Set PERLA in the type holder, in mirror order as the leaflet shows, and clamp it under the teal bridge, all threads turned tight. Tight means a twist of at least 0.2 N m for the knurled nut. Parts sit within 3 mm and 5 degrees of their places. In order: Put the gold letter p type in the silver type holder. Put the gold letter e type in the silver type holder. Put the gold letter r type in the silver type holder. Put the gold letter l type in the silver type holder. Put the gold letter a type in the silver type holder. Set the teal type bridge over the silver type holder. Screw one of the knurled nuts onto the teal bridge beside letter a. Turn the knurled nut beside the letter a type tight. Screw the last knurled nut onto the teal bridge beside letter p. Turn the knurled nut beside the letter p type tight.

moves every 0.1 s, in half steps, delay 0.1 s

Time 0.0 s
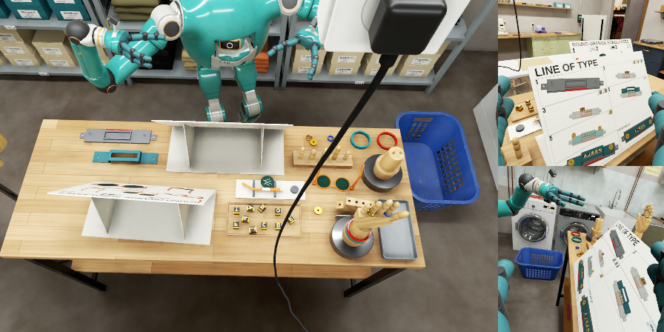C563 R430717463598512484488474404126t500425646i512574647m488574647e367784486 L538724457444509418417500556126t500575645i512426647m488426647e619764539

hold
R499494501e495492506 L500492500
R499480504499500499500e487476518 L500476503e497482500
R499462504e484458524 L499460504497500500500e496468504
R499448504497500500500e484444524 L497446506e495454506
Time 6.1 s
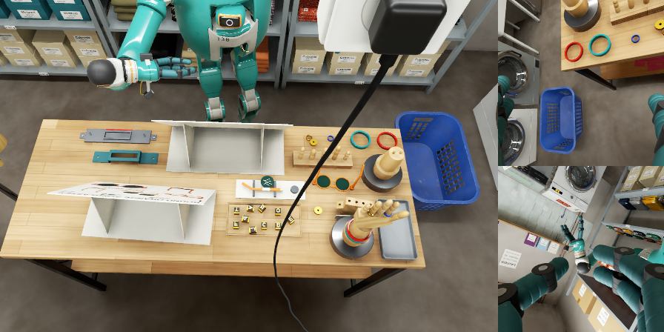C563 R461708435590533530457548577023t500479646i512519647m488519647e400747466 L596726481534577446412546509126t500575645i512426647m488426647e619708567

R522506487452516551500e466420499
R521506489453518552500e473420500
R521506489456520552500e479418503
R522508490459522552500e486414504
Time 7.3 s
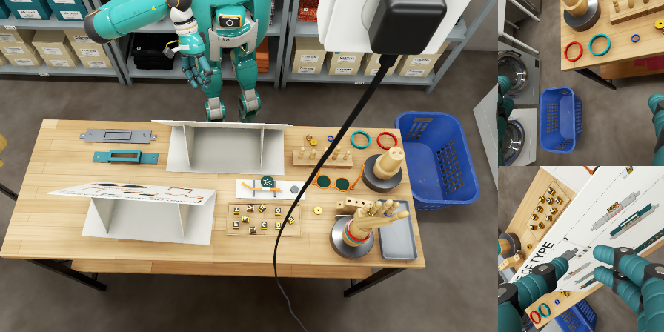C563 R471713427519587454434546559023t500479646i512519647m488519647e395699467 L596726481534577446411546509126t500575645i512426647m488426647e619708567

hold
R500504500
hold
L500500500
B501501499
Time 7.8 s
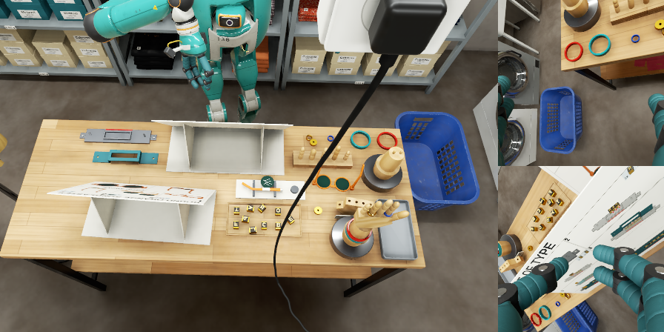C563 R471713427519586453434546559023t500479646i512519647m488519647e395698467 L596726481534577446411546509126t500575645i512426647m488426647e619708567

B505504498
B510508495
B516513492
B522517489
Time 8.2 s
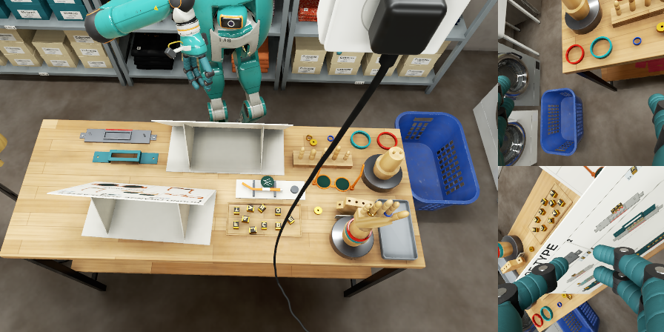C563 R472713426519586453435547560023t500479646i512519647m488519647e397698466 L597725478534576445412546510126t500575645i512426647m488426647e621708565

B527521486
B531525484
B535528482
B539530480
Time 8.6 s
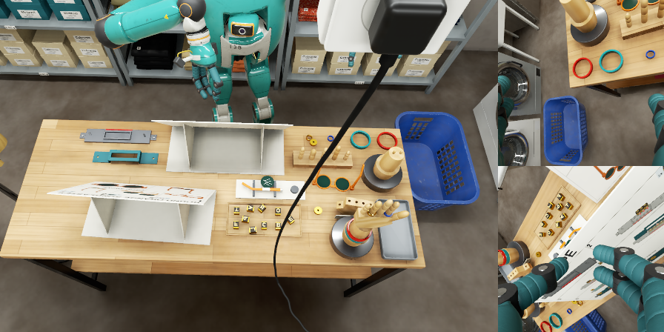C563 R479713417517586452438547563023t500479646i512519647m488519647e404699461 L607725463531577444412546514126t500575645i512426647m488426647e633708550

B542532478
B544534478
B545535477
B546535476
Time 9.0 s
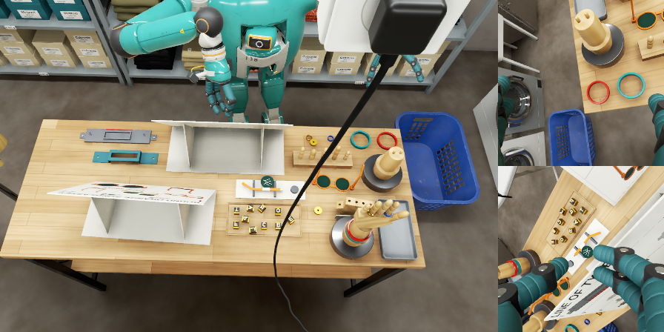C563 R488713403513586452442546567023t500479646i512519647m488519647e417699453 L619726441527577442413546520126t500575645i512426647m488426647e650708527

B546536476
B545535477
B544534478
B542532479
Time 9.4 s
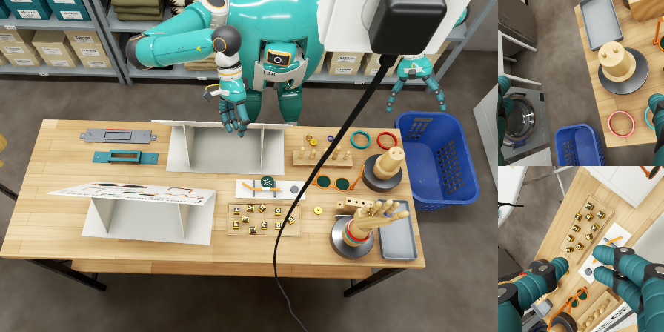C563 R497713387510586451447546571023t500479646i512519647m488519647e429699442 L630726416523577440415546526126t500575645i512426647m488426647e668708499

B538530480
B535527482
B531524484
B527521486
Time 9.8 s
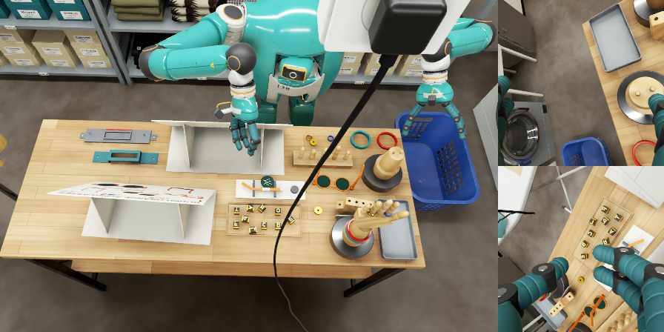C563 R504713374507586450451546574023t500479646i512519647m488519647e439699433 L638726394519577439417546531126t500575645i512426647m488426647e681708475

B522518488
B516513492
B510508495
B505504497
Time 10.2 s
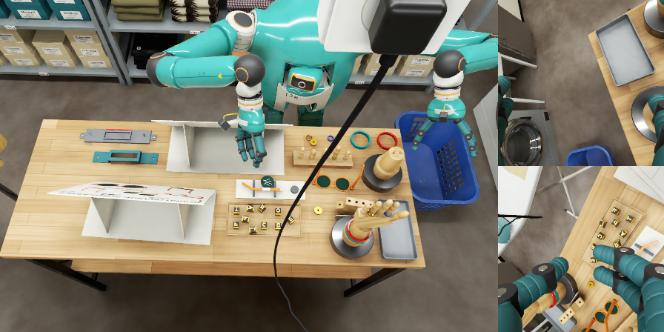C563 R507713366505587450453546576023t500479646i512519647m488519647e445699427 L642726383517577438418545534126t500575645i512426647m488426647e688708460

R496500504500500500500
R499500501
hold
hold
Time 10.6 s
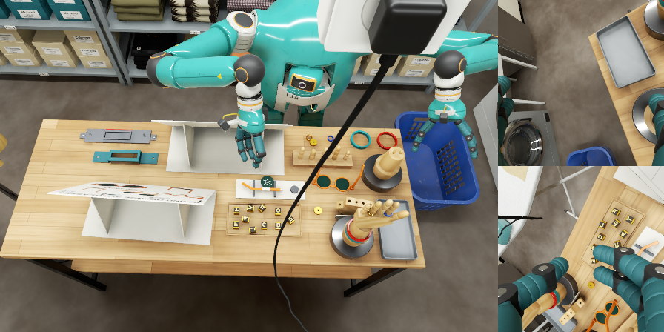C563 R507713367505587450454546576023t500479646i512519647m488519647e446698426 L642726382517577438418546534126t500575645i512426647m488426647e689708458

hold
hold
Re494480513
Re491460525
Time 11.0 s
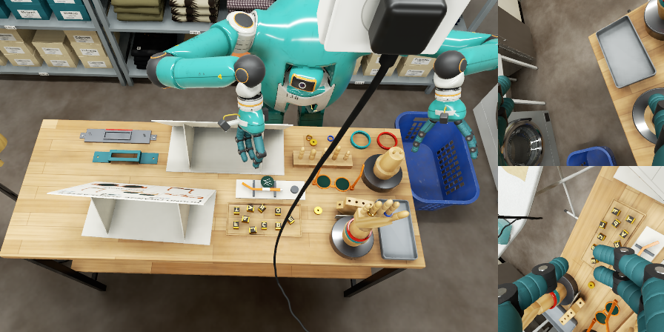C563 R507713366505587450454546576023t500479646i512519647m488519647e446698426 L642726382517577438418546534126t500575645i512426647m488426647e689708458

Re492456527
Re493462526
Re497462524
Re499460526
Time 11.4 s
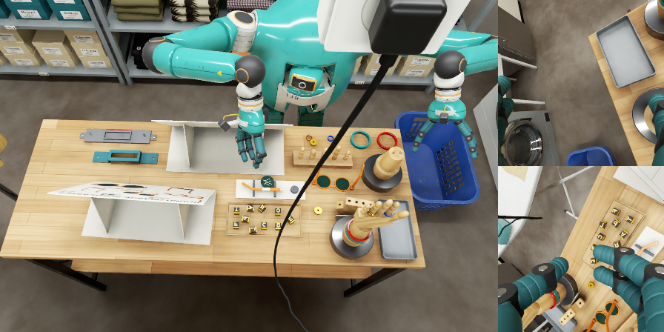C563 R507713366505587450454546576023t500479646i512519647m488519647e444690431 L642726382517577438418546534126t500575645i512426647m488426647e689708458

Re501464523
Re503466521
R500500500e504464522
Re504464522
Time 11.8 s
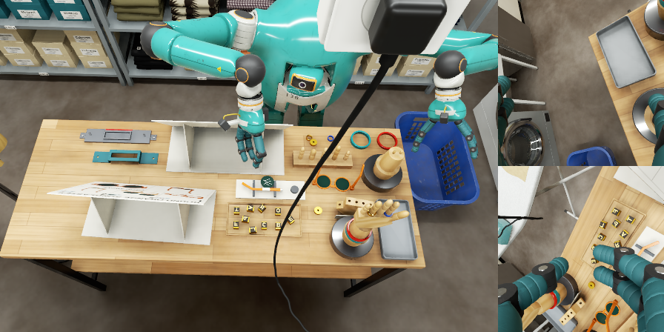C563 R507713366505587450454546576023t500479646i512519647m488519647e444682437 L642726382517577438418546534126t500575645i512426647m488426647e689708458

hold
R499500501
hold
hold
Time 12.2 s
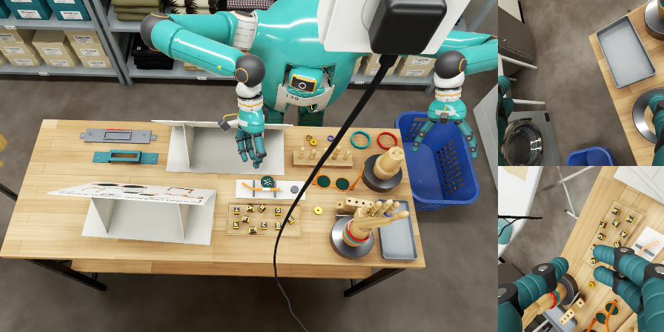C563 R507713366505586450454546575023t500479646i512519647m488519647e445677439 L642726382517577438418546534126t500575645i512426647m488426647e689708458

hold
R500502497503510494500e504492501
R500508494505520488500
R501514490509538481500
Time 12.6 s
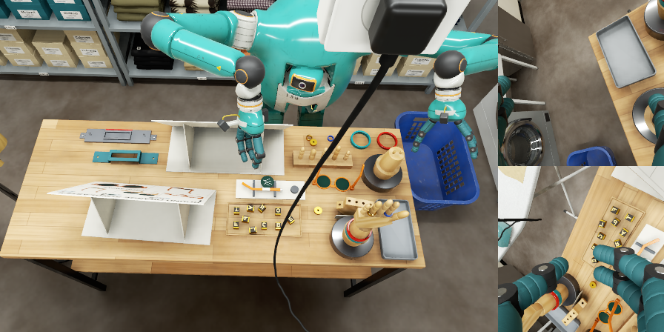C563 R507714366505587451459547578023t500479646i512519647m488519647e445677440 L642725382517577438418546534126t500575645i512426647m488426647e689708458

R501522484514556472500
R500524482517570466500
R500526479519582464500e521500479
R500528479519586464500e524502476
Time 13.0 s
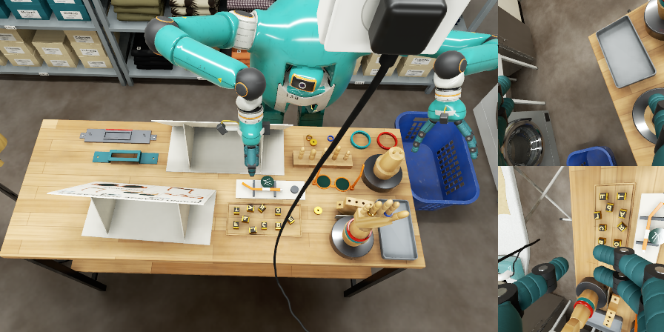C563 R507719363504591459508540591023t500479646i512519647m488519647e448677436 L642726382517577438418546534126t500575645i512426647m488426647e689708458

R502528480518588468500e524504476
R500530479518590471500e527502476
R500532479518590473500e528504474
R500528479518590476500e530504476
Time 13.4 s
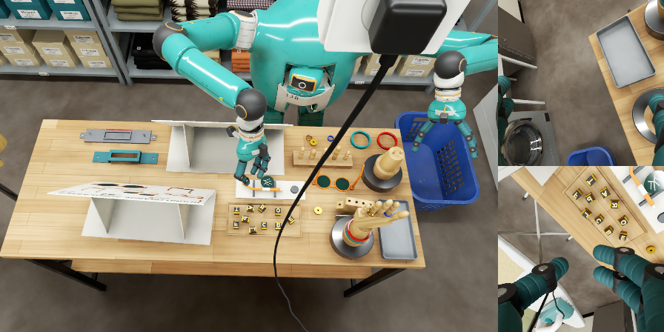C563 R507725358503596471572518567023t500479646i512519647m488519647e454678431 L642726382517577438418546534126t500575645i512426647m488426647e689708458

R500526479517592478500
R500530479516594482500
R500532479516592485500
R500530479518594486500e537510474
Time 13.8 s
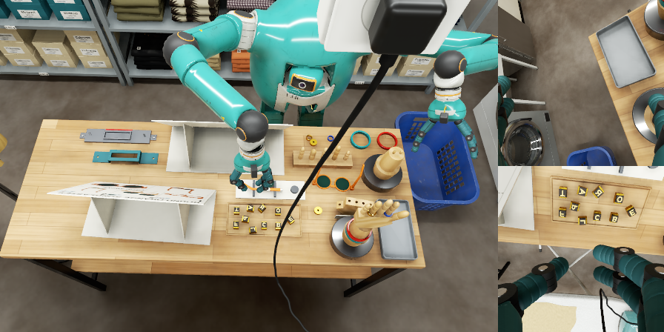C563 R507732354501598483600500505023t500479646i512519647m488519647e461679425 L642726382517577438418546534126t500575645i512426647m488426647e689708458

R500528479518594489500e542508474
R500528479517594493500e542514474
R500530482514592496500e540516474
R501528484510592498500e532512483
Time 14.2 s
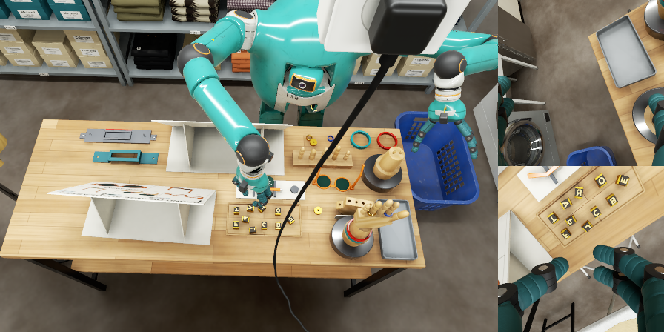C563 R507738350501600496578497437023t500479646i512519647m488519647e470682419 L642726382517577438418546534126t500575645i512426647m488426647e689708458

R499530489508594500500e525512487
R500530494506594500500e514508494
R500530497501590501500e504504498
R500524500499578501500e500498500
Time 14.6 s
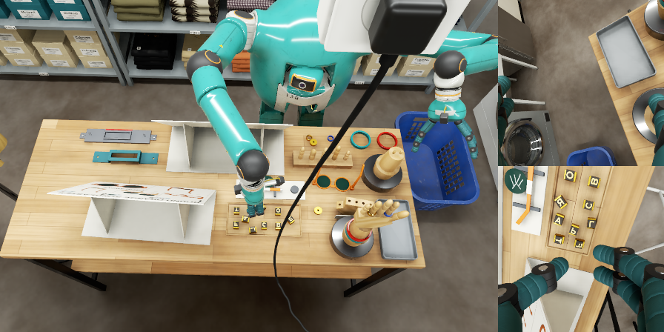C563 R507745348500600501518501402023t500479646i512519647m488519647e476685416 L642726382517577438418546534126t500575645i512426647m488426647e689708458

R500518500500564500500e500498503
R500512500500542500500
R501506501500520500500
R501504501500508500500
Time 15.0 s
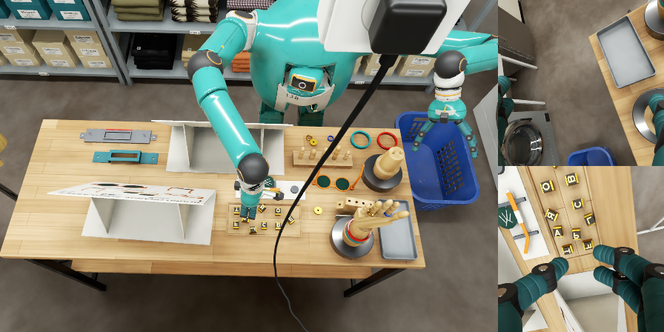C563 R507749348500600500477500403023t500479646i512519647m488519647e476685416 L642725382517577438418546534126t500575645i512426647m488426647e689708458

hold
hold
R499528499
R498556496
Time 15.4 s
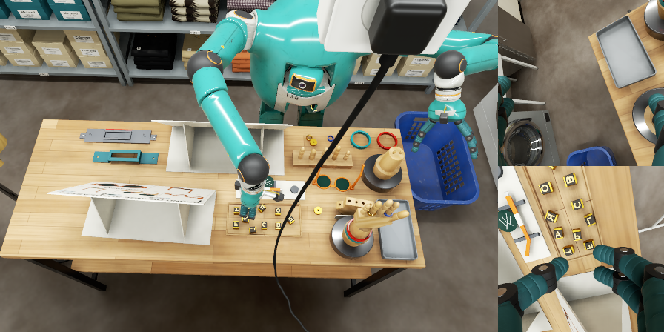C563 R507749348500600500475500403023t500479646i512519647m488519647e476685416 L642726382517577438418546534126t500575645i512426647m488426647e689708458

R500570492
R501566490
R501566490e506530487
R501566487e511530488
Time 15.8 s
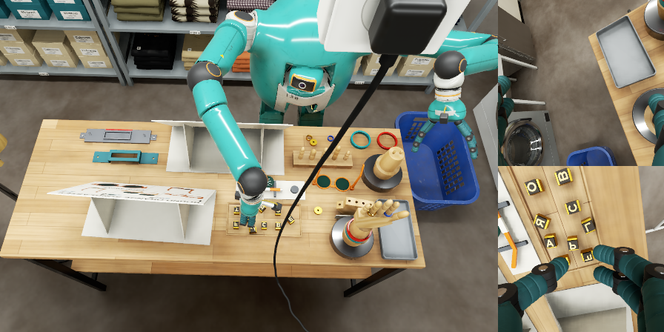C563 R507764346500600501475501403023t500479646i512519647m488519647e475691413 L642726382517577438418546534126t500575645i512426647m488426647e689708458

R501564487
R499558489
R501544493
R501526496
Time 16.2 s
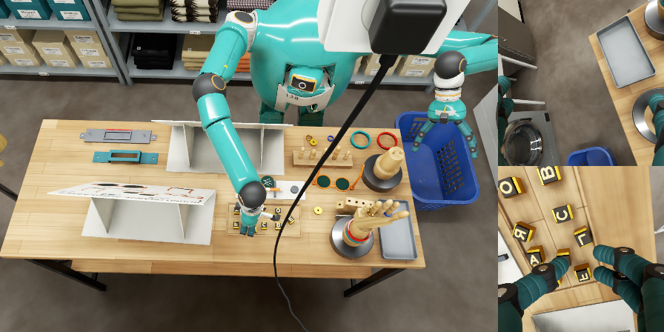C563 R507778344500600501475501403023t500479646i512519647m488519647e478699410 L642726382517577438418546534126t500575645i512426647m488426647e689708458

R501512499
hold
hold
hold
R500508500
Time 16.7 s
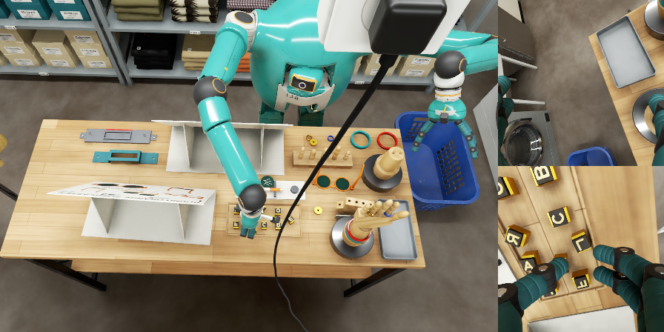C563 R508780343500600500475500403023t500479646i512519647m488519647e478701409 L642726382517577438418546534126t500575645i512426647m488426647e689708458

R501518499499498499500
R501528499
R501532499499500501500
R501532499
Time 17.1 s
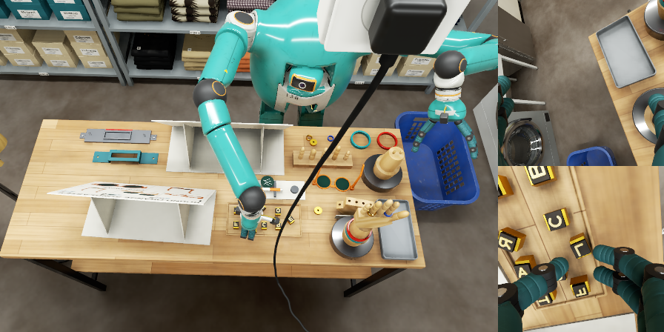C563 R508785343500600500476500403023t500479646i512519647m488519647e478703409 L642726382517577438418546534126t500575645i512426647m488426647e689708458

R500528500
R500518500
R500512500
hold
